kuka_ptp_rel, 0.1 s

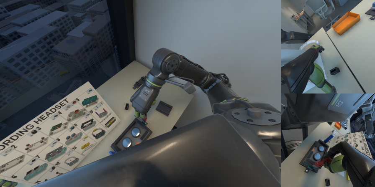R joints 45 42 -42 139 99 -92 -34, 229 -91 218, 1 1 -100, -49 87 0, 2, tips 15 37 124, 23 55 125, 6 54 125, -10 42 58, -22 41 52. L joints 47 88 -74 84 106 -96 -159, 229 541 76, 2 0 -100, 88 48 1, 96, tips 15 35 107, 21 -129 108, 4 -130 109, -12 -130 105, -30 -122 87. Torso joints 447. Base. Head -20 58. Camera 86 -21 622, 50 -18 -85, -34 -94 0

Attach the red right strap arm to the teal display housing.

R: PTP_REL {A1 -0.84, A2 0.11, A3 -0.57, A4 -0.25, A5 -0.57, A6 -0.04, A7 -1.55}
R: GRIP(0.0)
